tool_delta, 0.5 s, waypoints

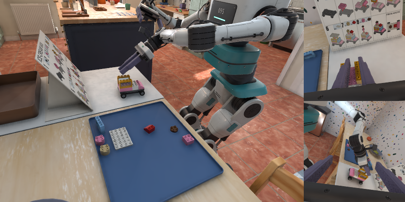R 8 200 1039, 17 31 -94, -87 -40 -29, 128. L -129 367 789, -75 61 -27, -34 1 94, 24. Camera 1233, 3 57 82, 100 -5 0

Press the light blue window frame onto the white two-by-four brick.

R500500500 L530407543500500500540
